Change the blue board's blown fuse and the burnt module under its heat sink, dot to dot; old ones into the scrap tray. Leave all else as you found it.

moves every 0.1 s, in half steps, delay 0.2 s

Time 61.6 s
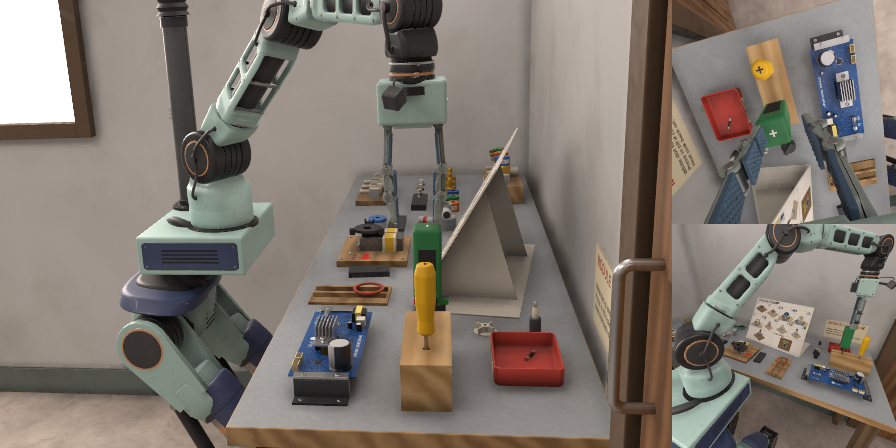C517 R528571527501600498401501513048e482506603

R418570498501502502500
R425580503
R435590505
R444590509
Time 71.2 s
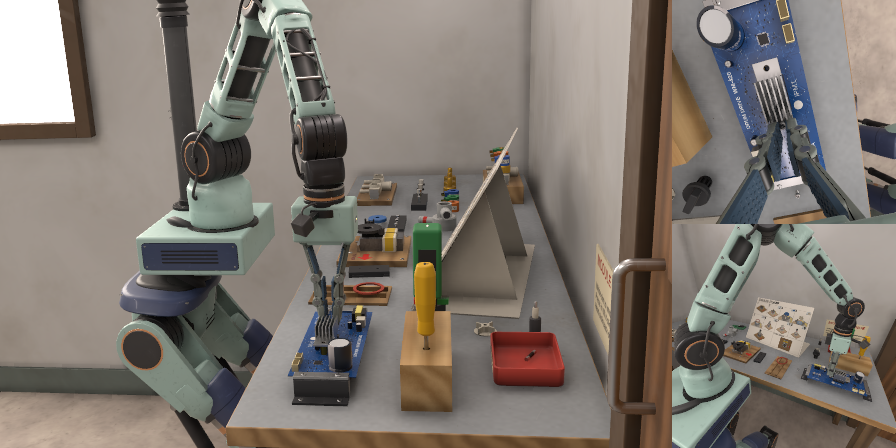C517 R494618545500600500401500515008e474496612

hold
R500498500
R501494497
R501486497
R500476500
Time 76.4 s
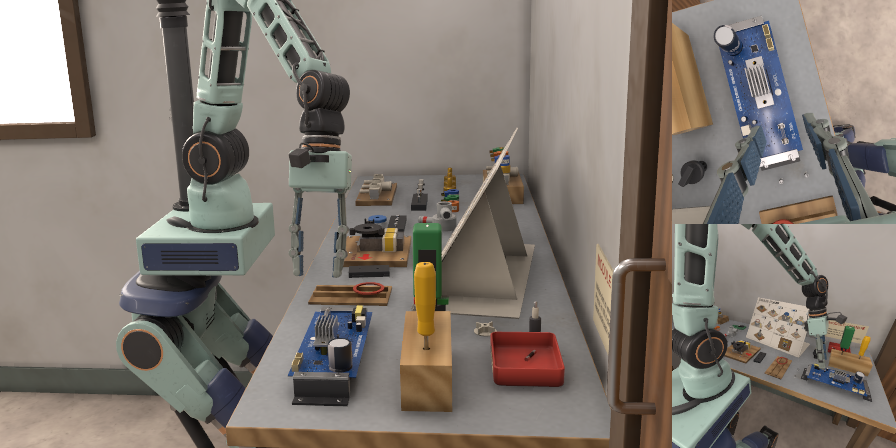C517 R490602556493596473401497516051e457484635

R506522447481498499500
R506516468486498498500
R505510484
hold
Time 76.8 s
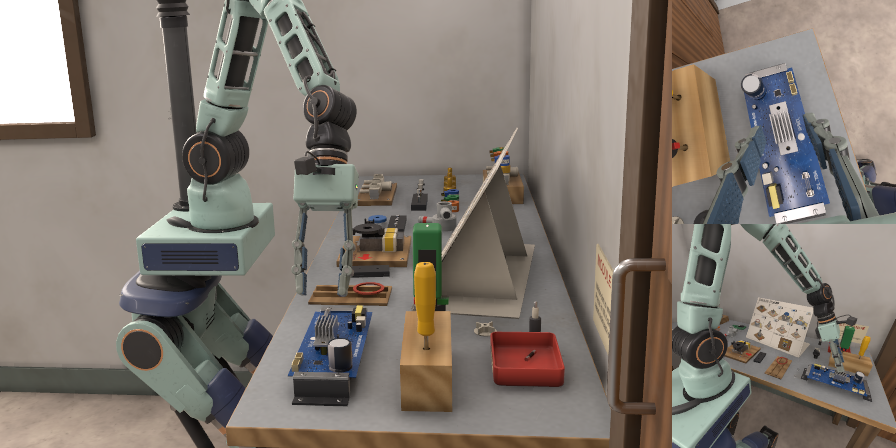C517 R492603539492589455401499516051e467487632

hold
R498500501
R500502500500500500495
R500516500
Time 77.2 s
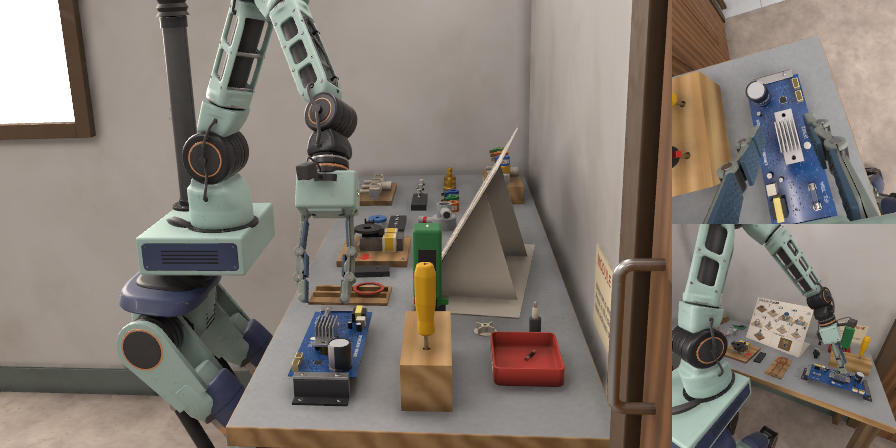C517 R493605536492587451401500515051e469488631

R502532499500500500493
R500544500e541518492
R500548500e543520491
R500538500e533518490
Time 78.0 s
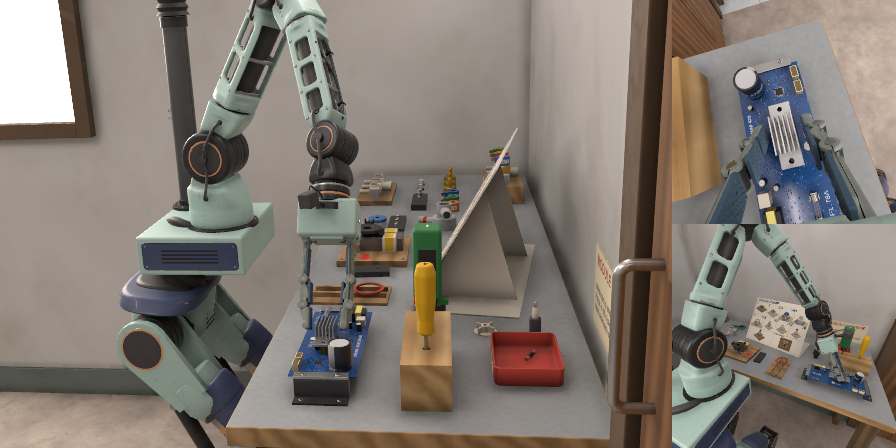C517 R493616536492587451401500515044e479493628

R500500500500500500475
hold
hold
hold
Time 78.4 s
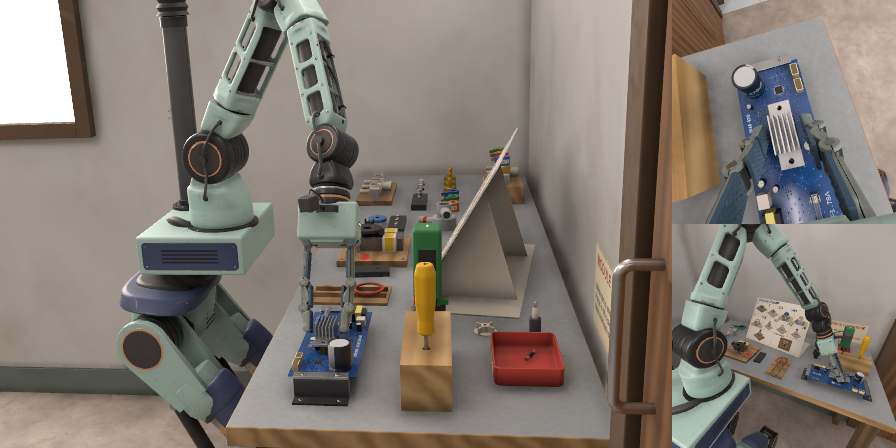C517 R493617536492587451401500515040e480493628

hold
hold
hold
hold
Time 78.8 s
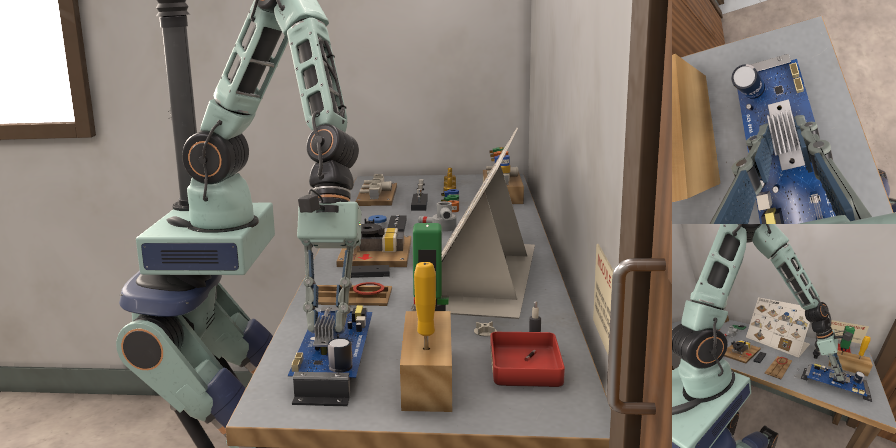C517 R493617536492587451401500515028e480493628

R500484500
R500470500
R503456505
R510452515
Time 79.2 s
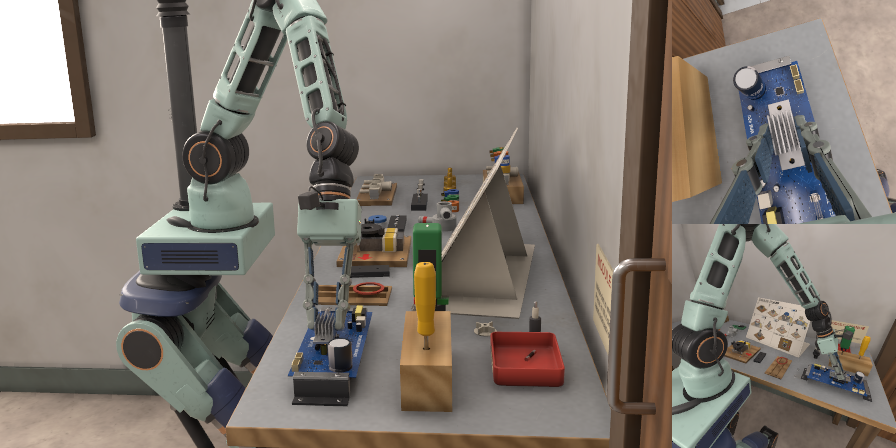C517 R493615536492587451401500515028e479493628

R526468541
R541488565
R549500576
R548502579
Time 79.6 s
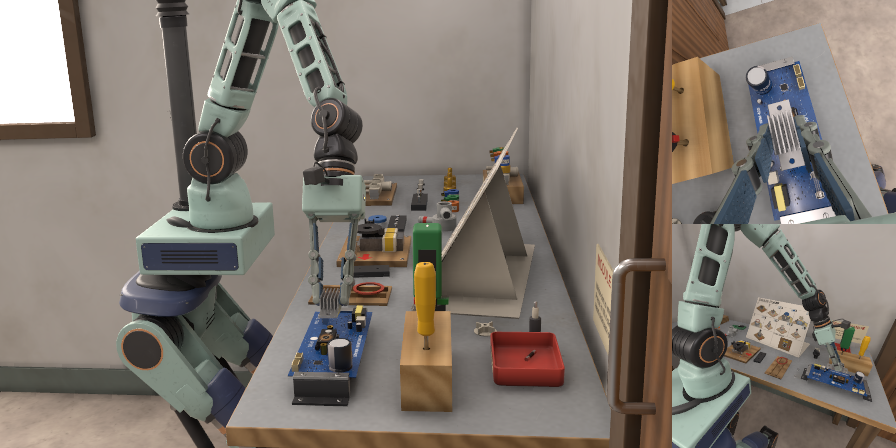C517 R496608542493587451401500515028e472489634

R548504579
R549504580500500500500
R550504578
R547506577
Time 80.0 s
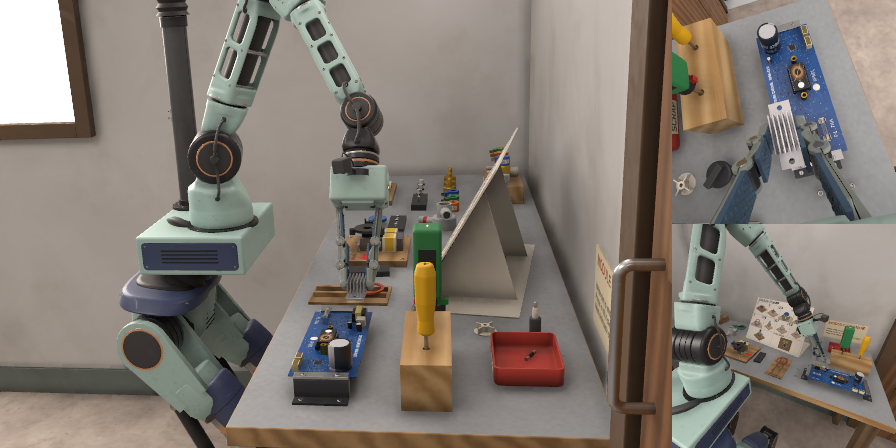C517 R506608557492586450401500515028e472488643

R542518568
R536536556e536518533
R522556534
R507566514
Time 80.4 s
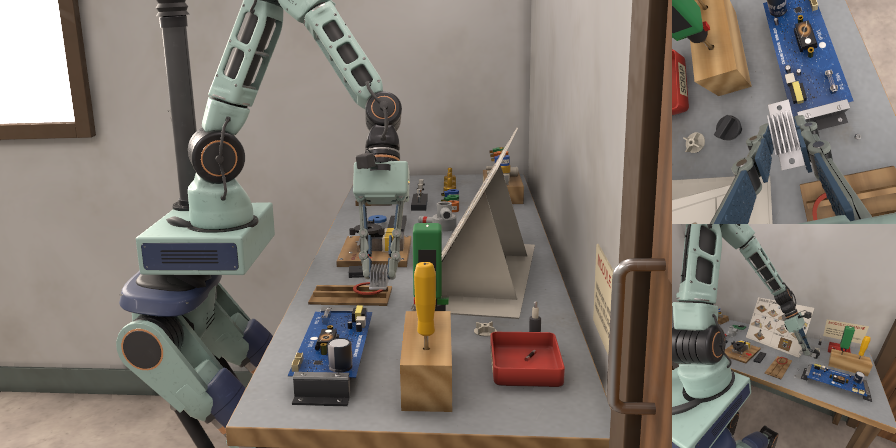C517 R517611575492586450401500515028e474489650

R499562503
R500548500
R500534500
R498524501
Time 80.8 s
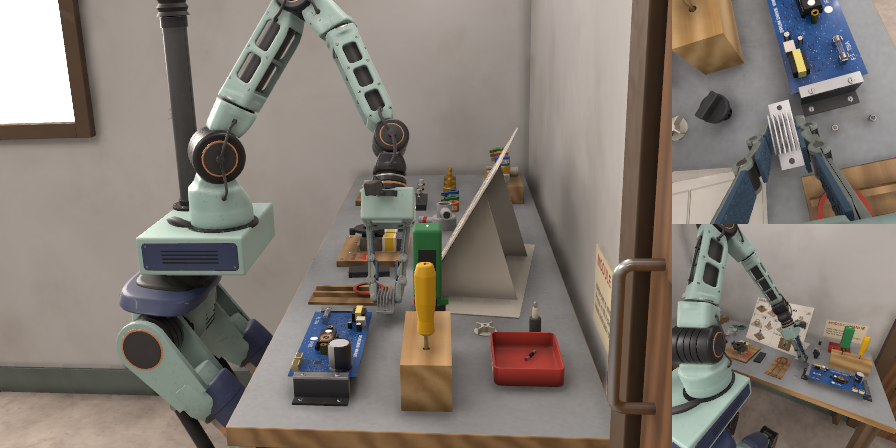C517 R519624578492586450401500515028e486495654

R498512501
R500504500
hold
hold
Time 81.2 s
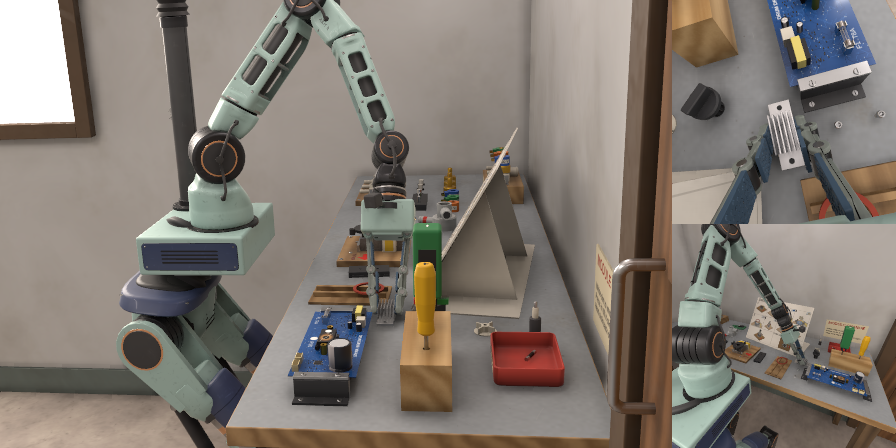C517 R519628578492586450401500515028e491499654

R500500500500500500516
hold
hold
hold
hold
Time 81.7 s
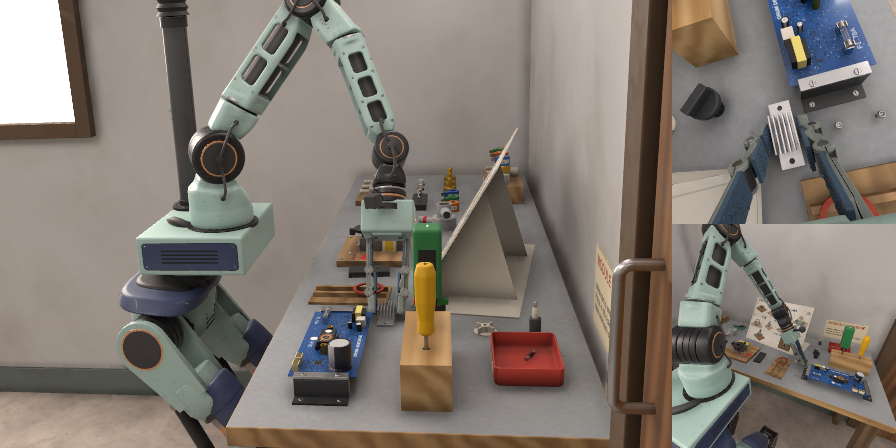C517 R519629578492587450401500515040e491499654

hold
R500484500
R499468498
R497452490
R493440479
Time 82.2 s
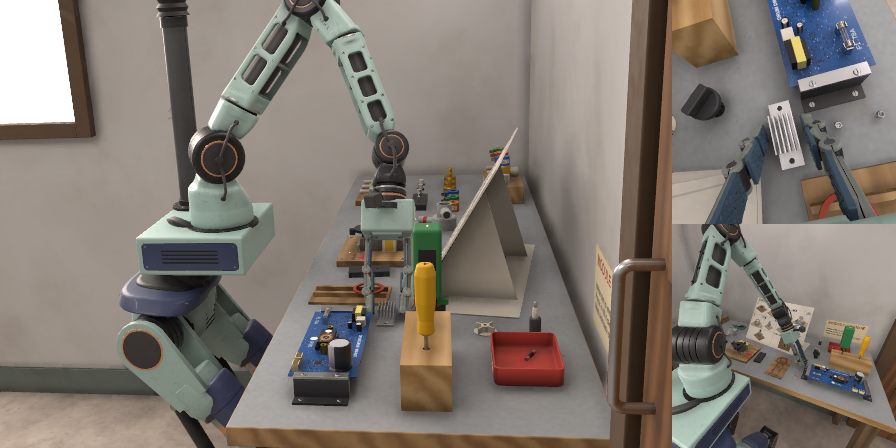C517 R519627578492586450401500515044e490498654

R485430463
R479426448503500501500
R473430435
R465438426
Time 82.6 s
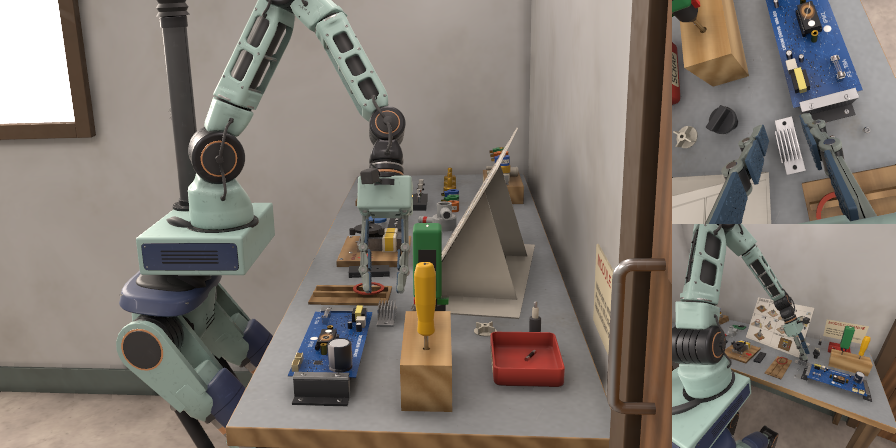C517 R517615573493587451401500515044e479491650

R459454422500500500500
R453470419
R445490416
R443508422
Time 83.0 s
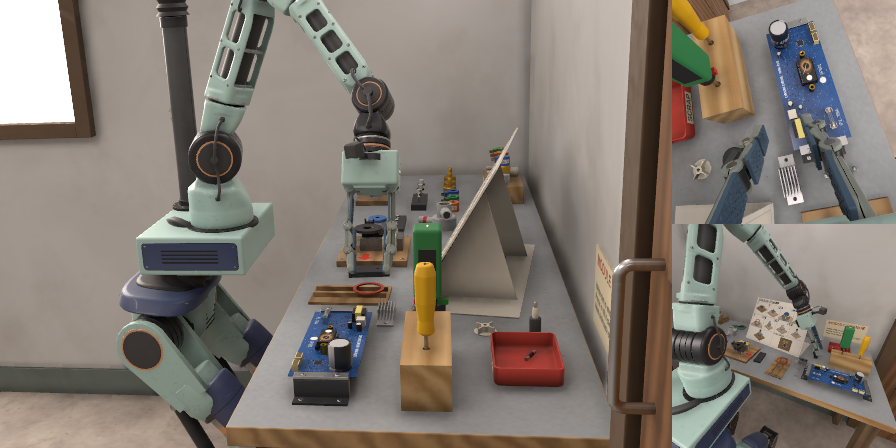C517 R511603560493587452401500515044e468486643

R449522434
R456530446496500500500
R467528463
R477520474
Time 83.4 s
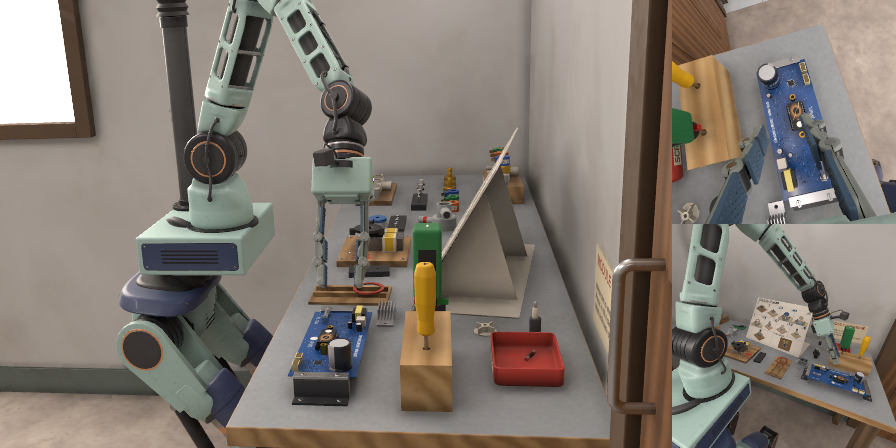C517 R498602541493588452401500515044e469487635

R488510486
hold
hold
hold
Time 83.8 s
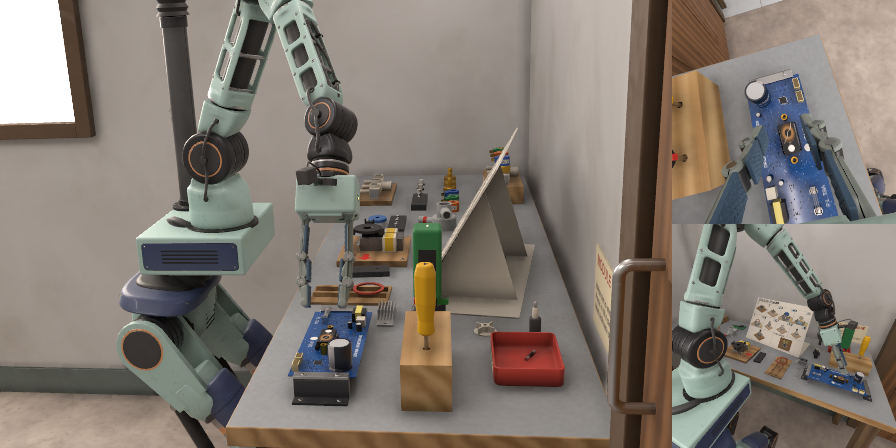C517 R493607535492587451401500515044e472489631

hold
R500512500
R500526500500500500495
R503538501
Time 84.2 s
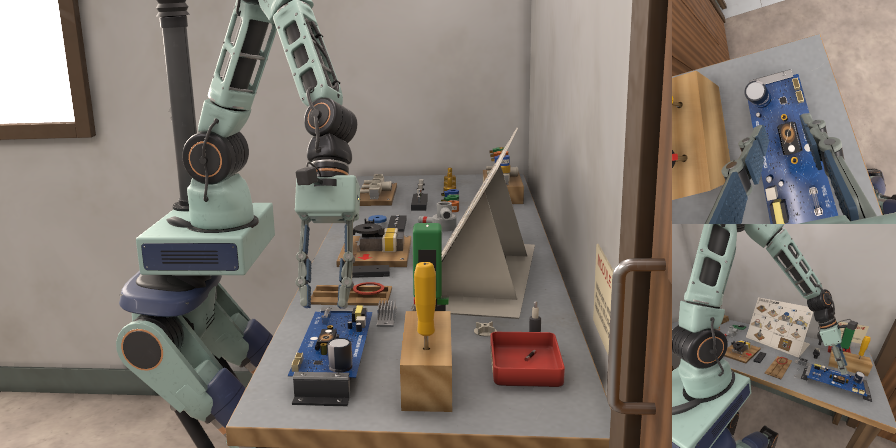C517 R493607535493587450401500515044e472489631

R501542502500500500494
R500536500
R500528500
R500522500
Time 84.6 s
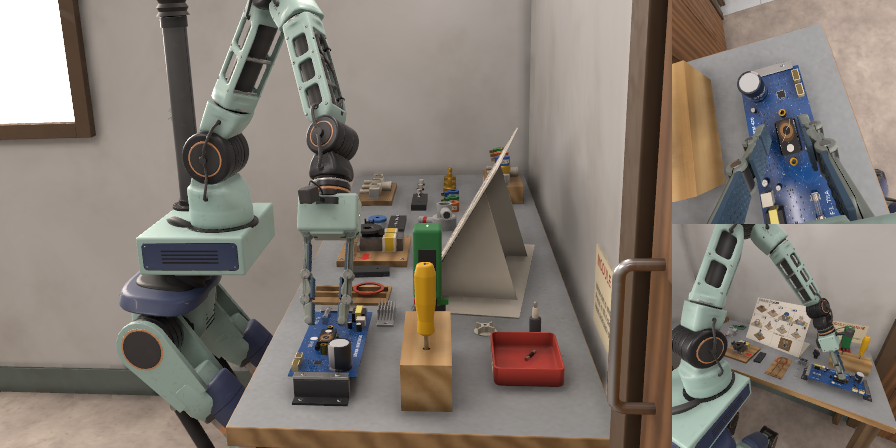C517 R493615535492587451401500515037e477492629

R500516500
R500510500
hold
hold
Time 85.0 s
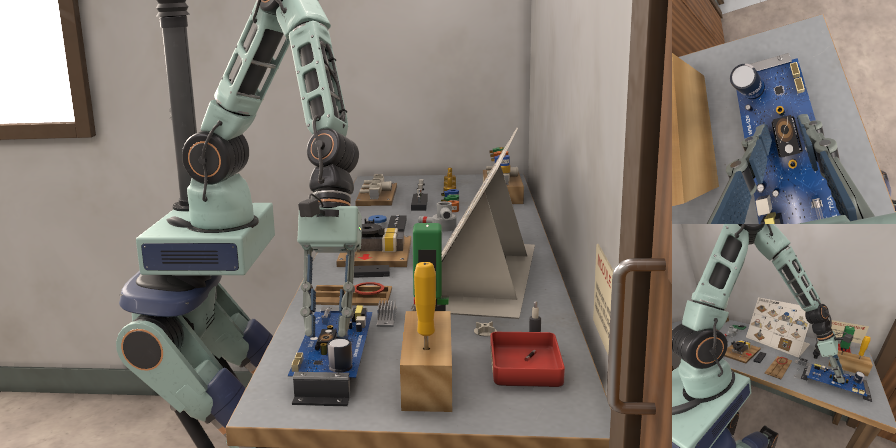C517 R493619535492587450401500515037e481494627

R500500500500500500462
hold
hold
hold
hold
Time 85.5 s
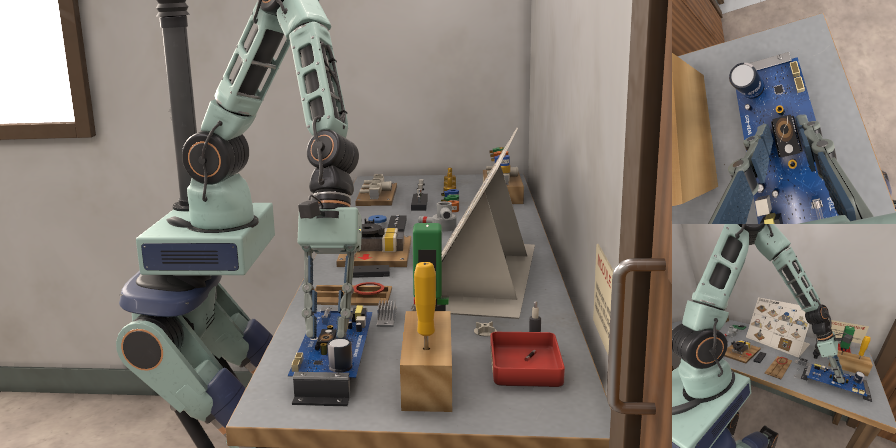C517 R493620535492587450401500515034e481495627

hold
hold
hold
R500490500e500498509
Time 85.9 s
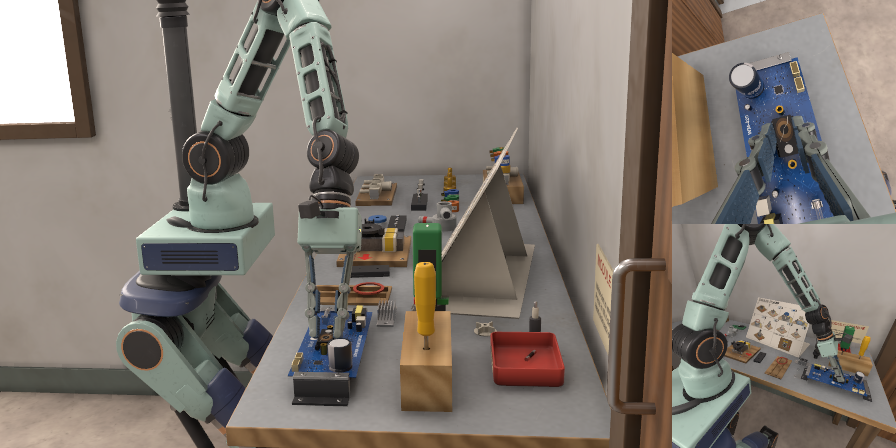C517 R493620535492587450401500515023e481495627

R500480500e493492513
R500470500e484488513
R500458500e476482515
R501444502e465476519
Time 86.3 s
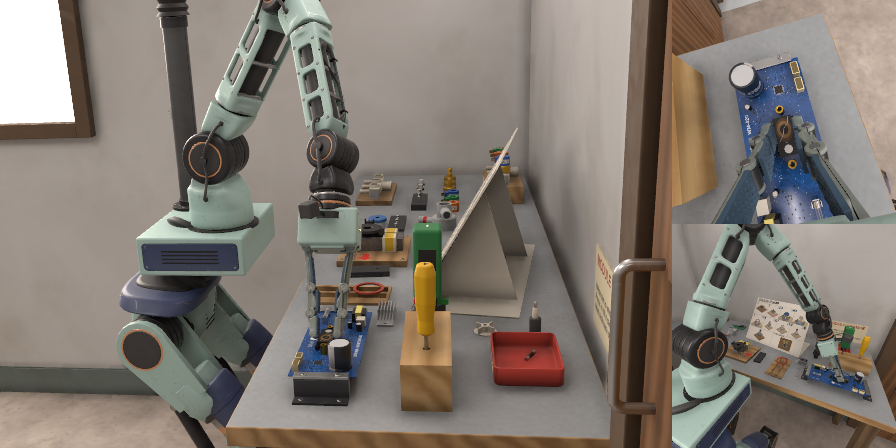C517 R493620535492587451401500515022e481495627

R501450502
R502440499
R505432497
R514426493499498503500
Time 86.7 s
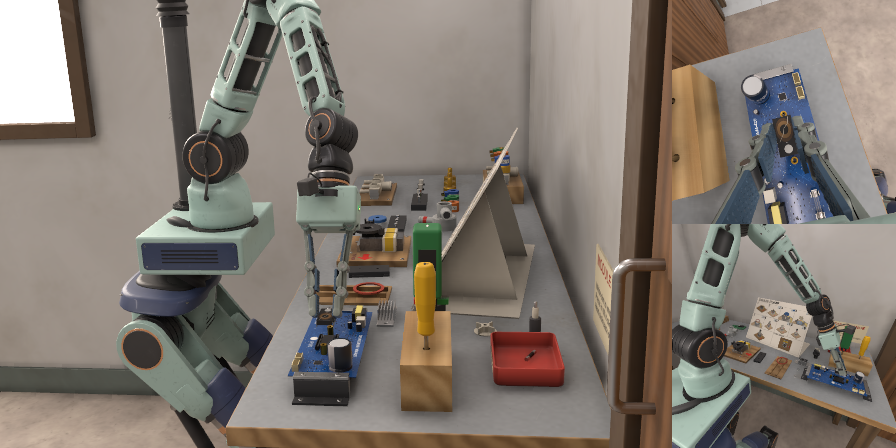C517 R493609535493587450401500515022e475490631

R527426486499494503500
R543420478500492500500
R553416472500492500500
R563416469498488501500
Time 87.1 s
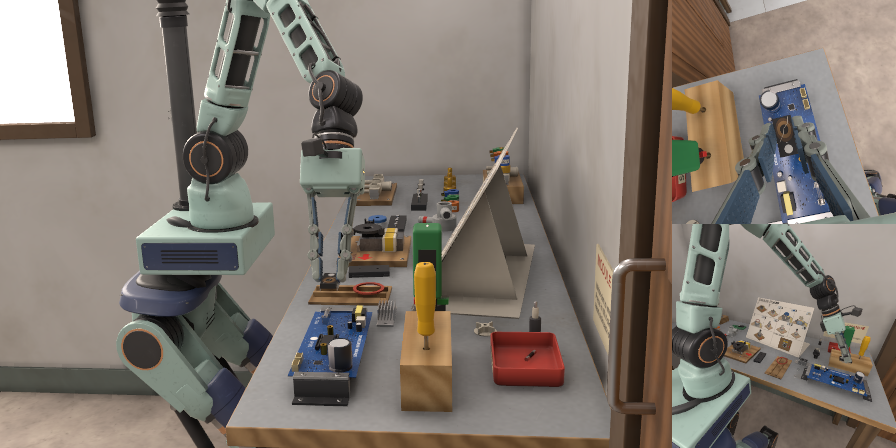C517 R495596534493586450401499514022e466486634

R567420469498486501500
R574428468500486500500
R585438469500484500500
R597454469498482501500
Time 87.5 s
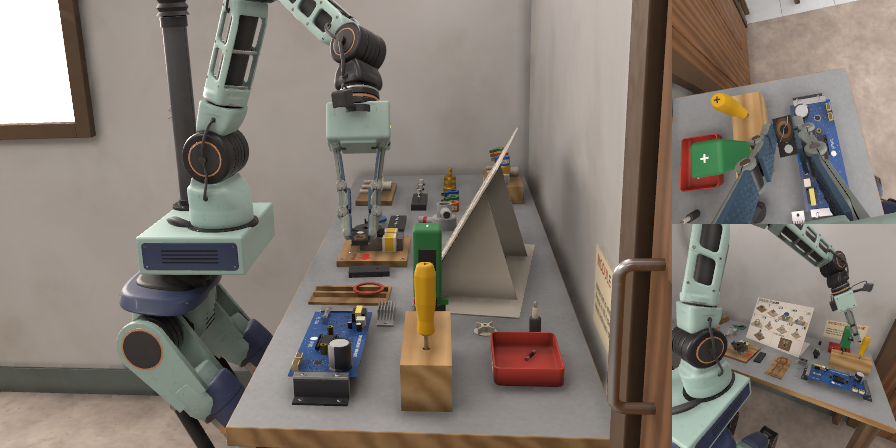C517 R509575528497586450400499505022e466487632

R602470471498480501500e555532471
R607490476499478498500e556536468
R607510480501478497500e552538466
R602530487499478498500
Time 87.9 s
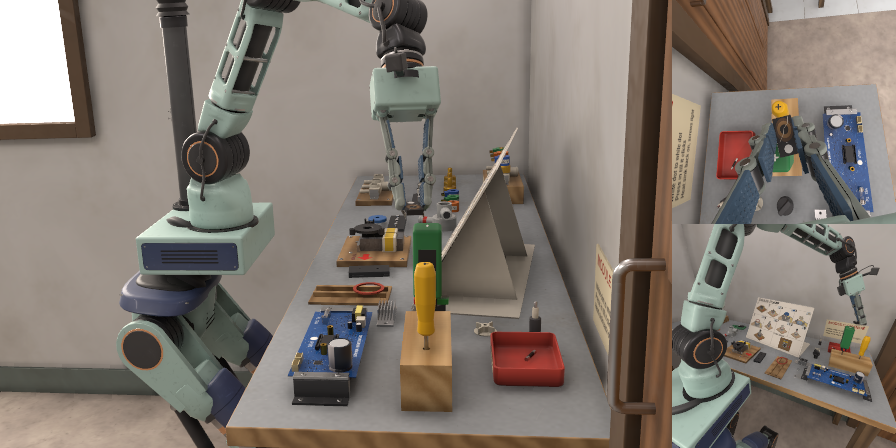C517 R529565521502587450400498492022e476492626

R596552493499478498500
R587568497498480496500
R575578501500482496500
R558582503501486497500
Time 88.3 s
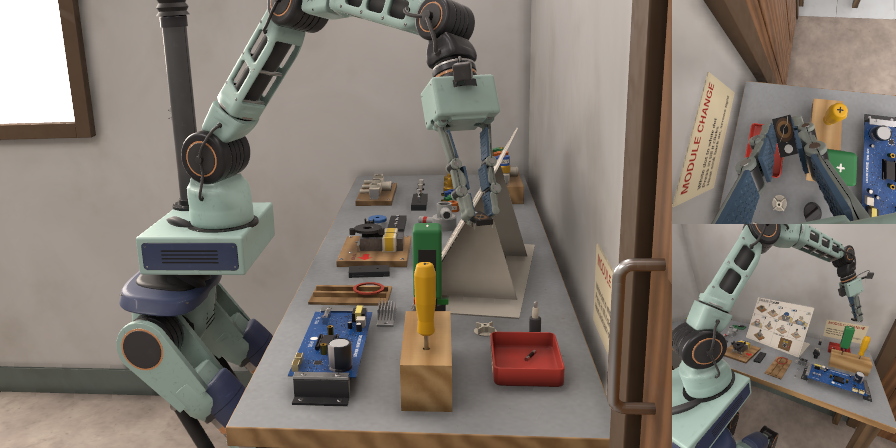C517 R551571518510587452403498476022e487501618

R541578501499490498500
R528578501499492498500
R517574502
R507570501
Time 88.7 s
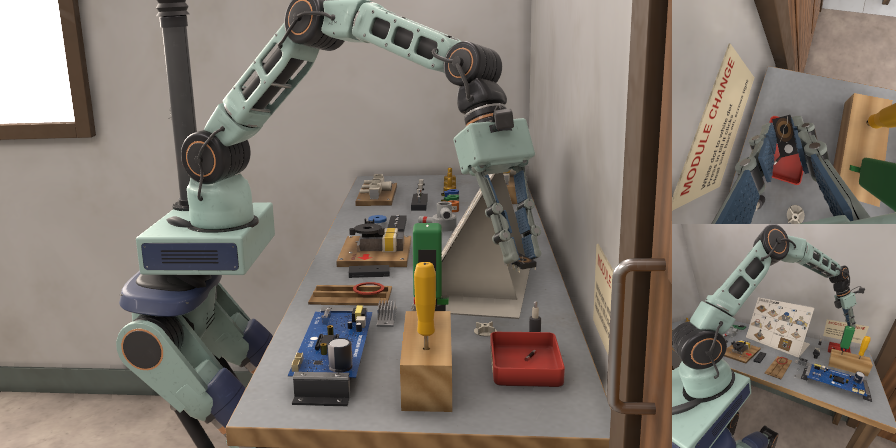C517 R564585518516587453406499466022e494509614

R503570501e519522497
R500558500e517520498
R500542500e512514498
R500520500e505508497
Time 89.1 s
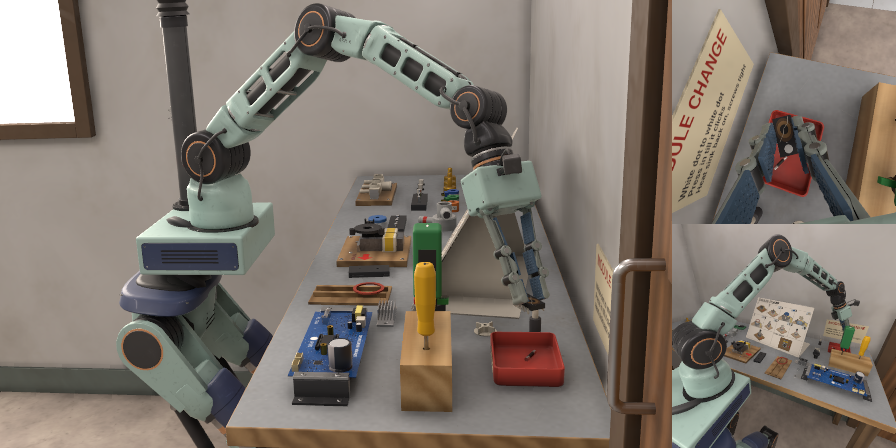C517 R567603518518587453407500464022e499514612

Re502502499
R500500500
hold
R500502500
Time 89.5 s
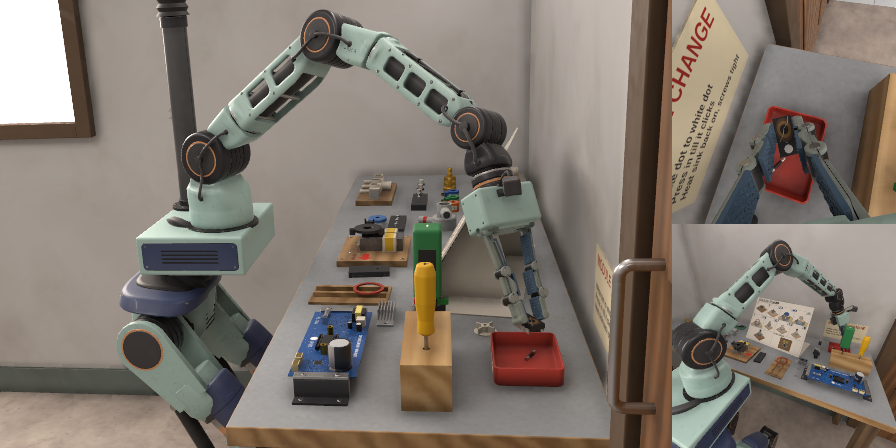C517 R567609518518586453407500464022e500516612

R500514500500498500500
R499528498
R499544498
R498554501
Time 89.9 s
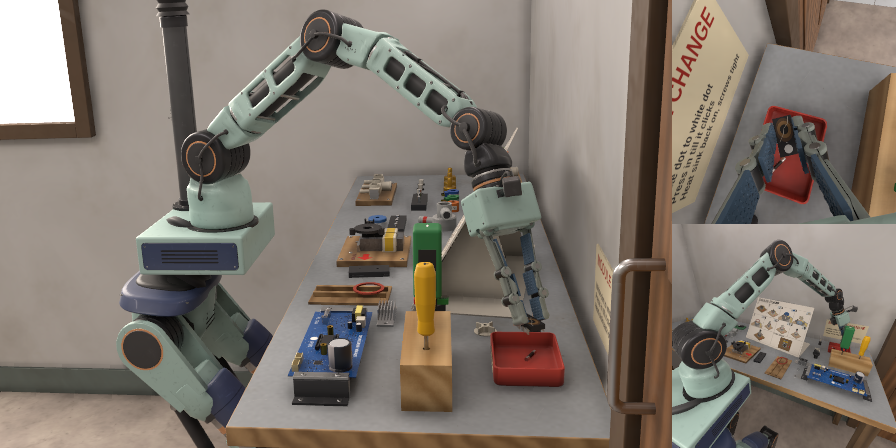C517 R567610518518586453407500464022e501516611

R500554500
R500546500
R500536500
R500526500
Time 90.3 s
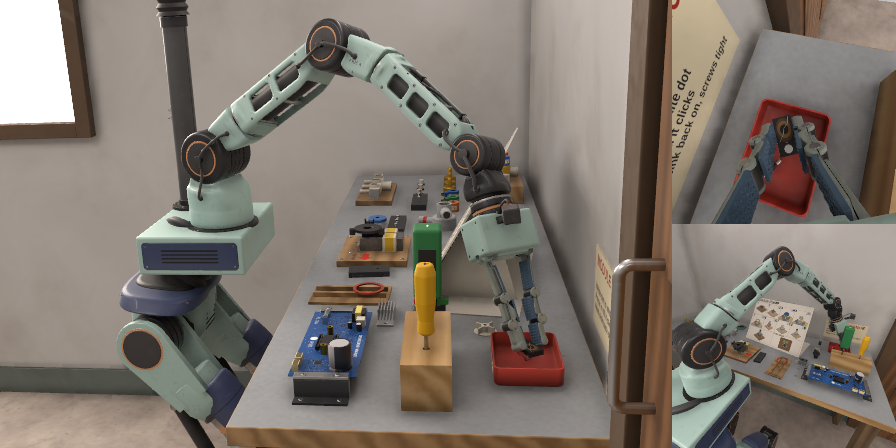C517 R567621518518587453407500463022e503520610

R497514499
hold
hold
hold
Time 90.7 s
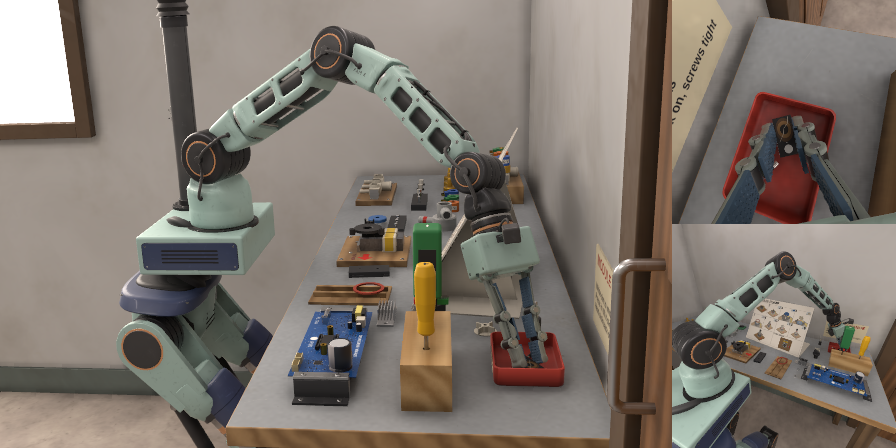C517 R567626518518586453407500463022e504523609

R500500500500500500513
hold
hold
hold
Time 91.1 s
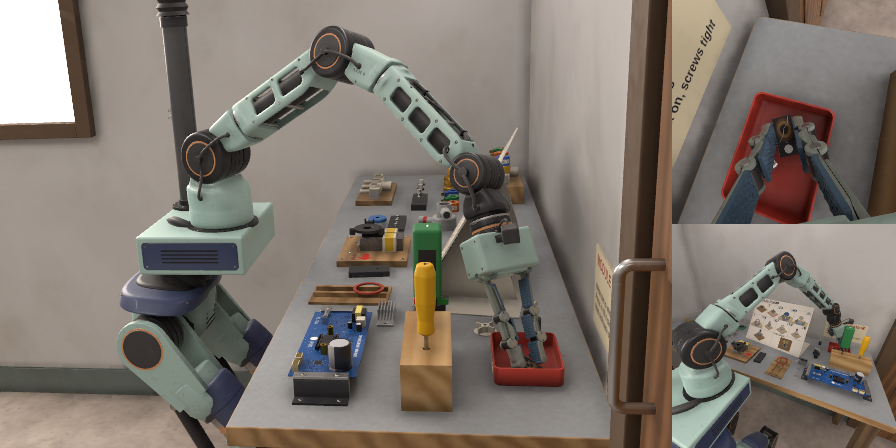C517 R567627518518586453407500463023e504523609

hold
hold
R503484501
R503466501
R502448504
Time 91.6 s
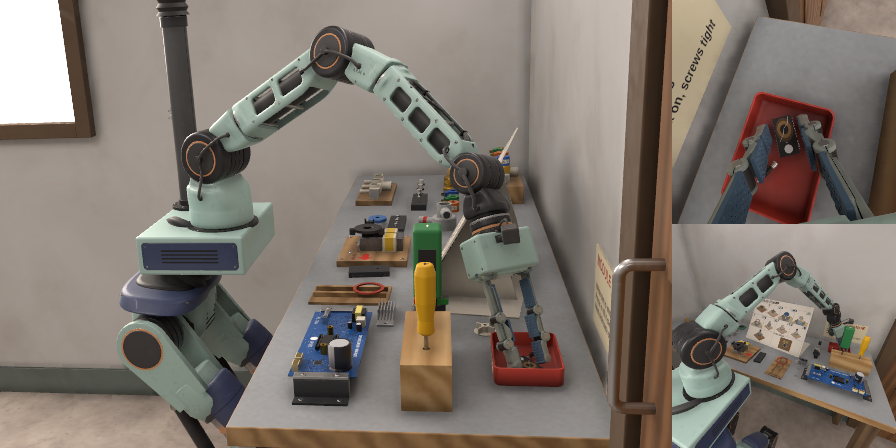C517 R567626518518587453407500463036e504523609

R503436510
R508428519503502501500e488470524
R509422527e491472530
R515418537503504501500
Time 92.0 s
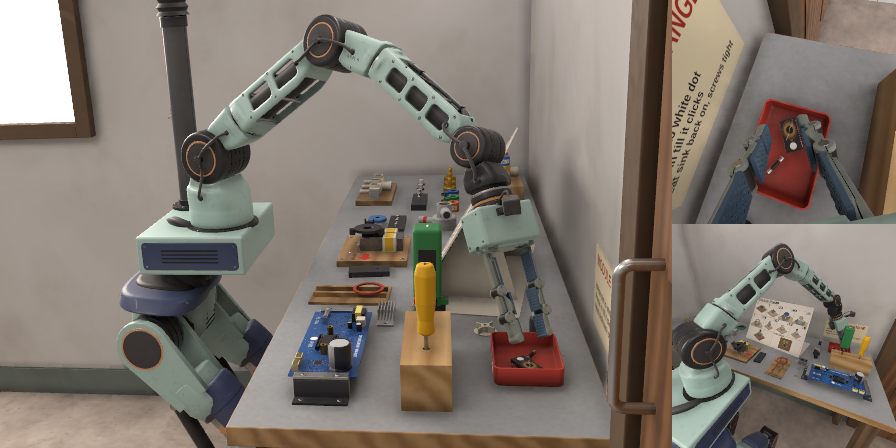C517 R567614519518587453407500463036e502518611

R519412549503504501503
R522412554503504501500
R523410556503506501500
R521412557503506501500
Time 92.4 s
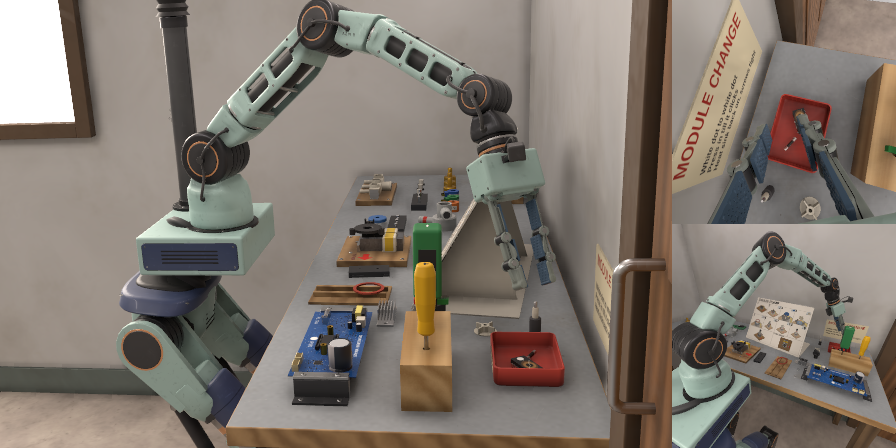C517 R571596529517588455406501465038e499511618

R522414559503506501500
R518418565504506503500
R519426571504506503500
R519432578501506502503
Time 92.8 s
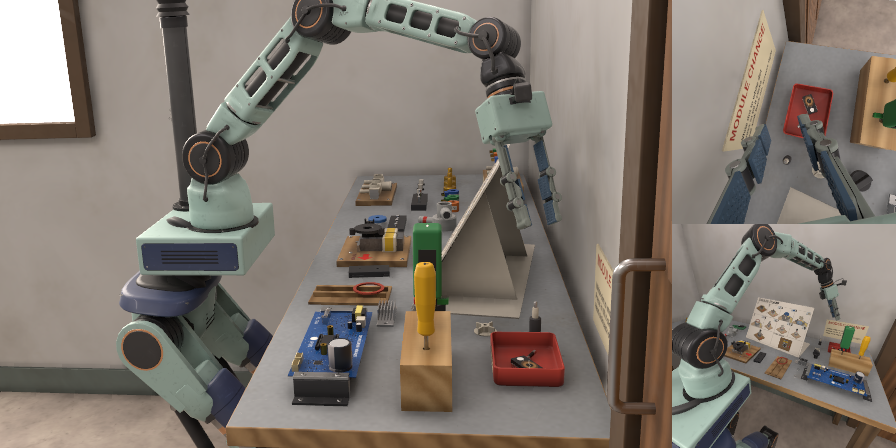C517 R575577541515589456405501470039e496506625

R517438584501508502504
R513446593501510502500
R511454594501510502500e501492549
R507466600501510502500
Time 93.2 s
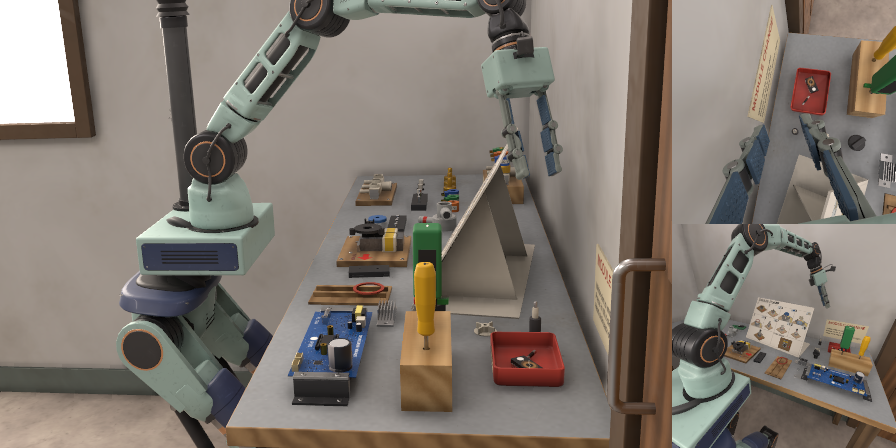C517 R579564557512589456403500474043e495503633

R505478604501510502503
R500488595498510501500
R498496582498510501500
R498502564499508503500
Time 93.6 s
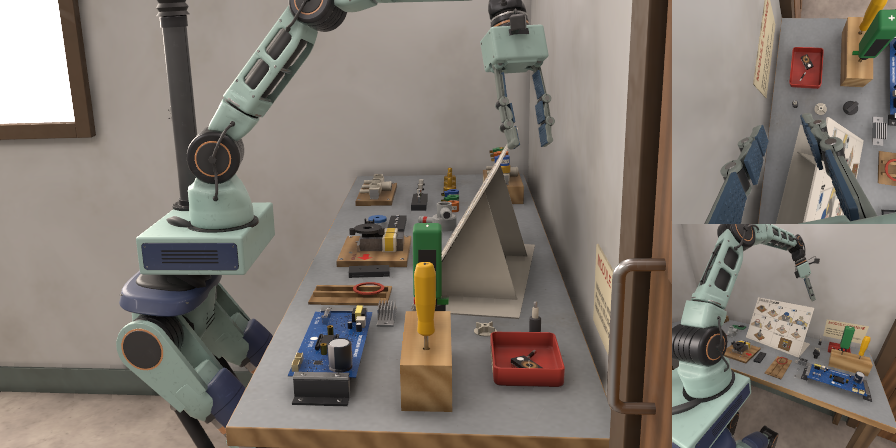C517 R580556581508589456402500482046e494501643

R498502544
R500500521500502500500
hold
hold
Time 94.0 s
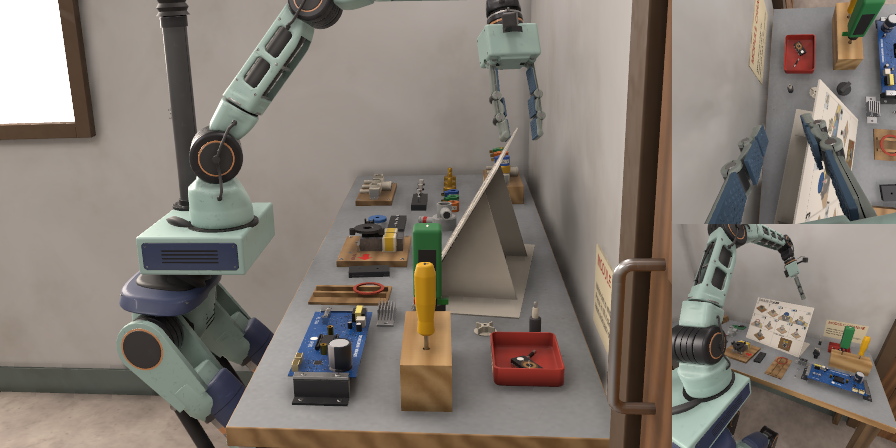C517 R580556593505589454401499487046e493499650

hold
hold
B500503500
B500507500
B501510500
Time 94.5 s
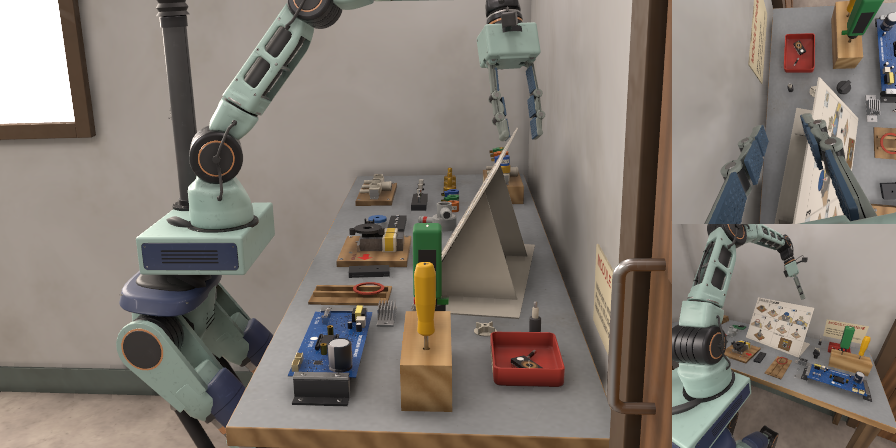C517 R580555593505589454401499487046e493499650

B501513500
B501516500
B501519500
B501521500
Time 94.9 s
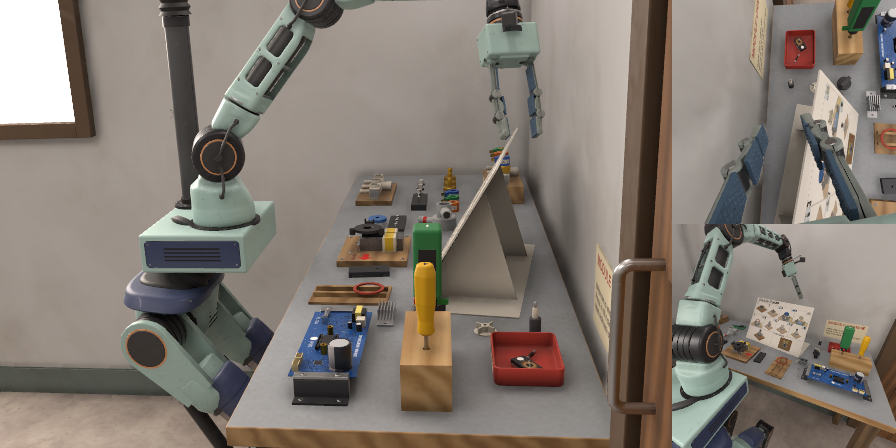C517 R581556597505589454401499487046e494499654

B501524500
B501527500
B502529500
B502531500
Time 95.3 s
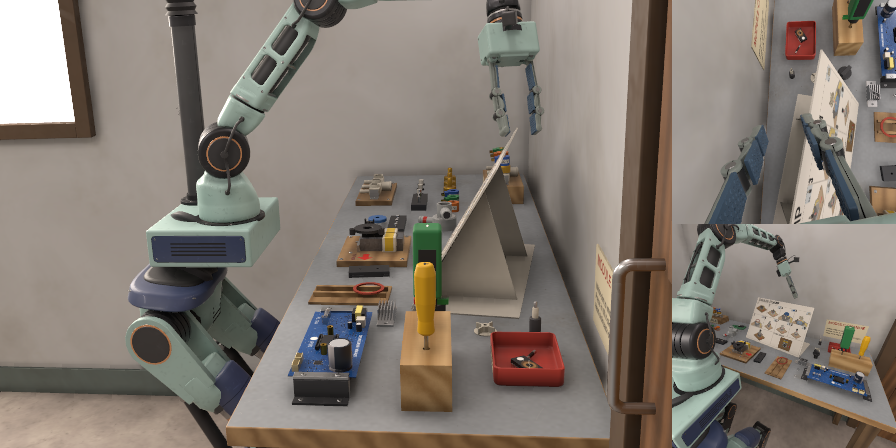C517 R583555606505589454401499487046e495499663

B502533499
B502535499
B502537500
B502537500
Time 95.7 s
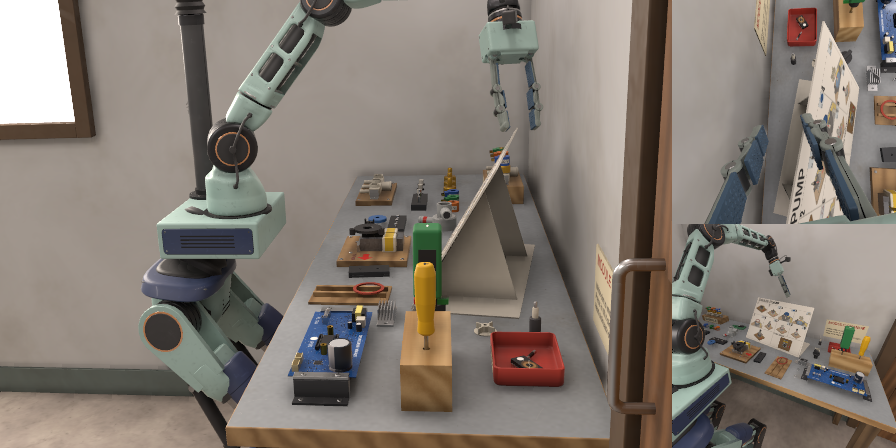C517 R585556617505589454401499487046e498499676

B502538500
B502539500
B502539500
B502539500
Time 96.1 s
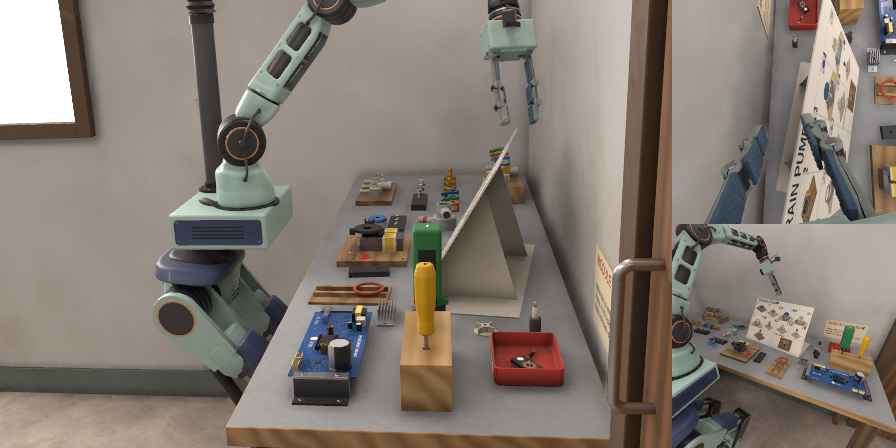C517 R589555635505589454401499487046e502499692

B502539500
B502539500
B503537500
B503537499
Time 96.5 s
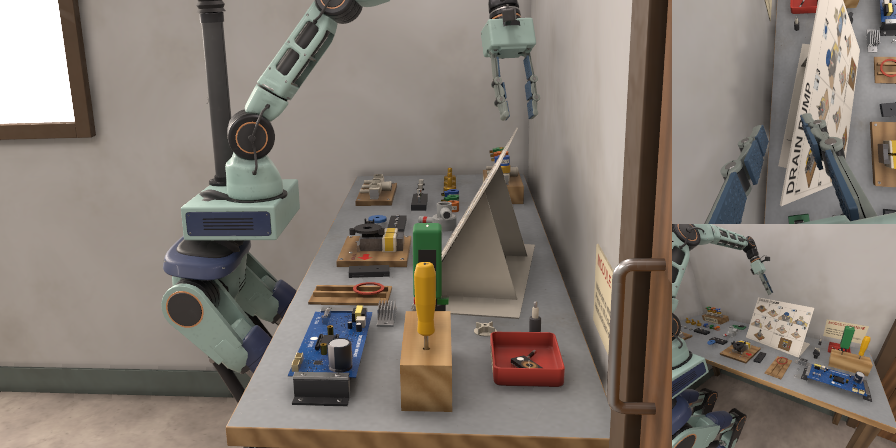C517 R592555650505589454401499487046e505499709

B502536499
B501534500
B501532500
B502531500
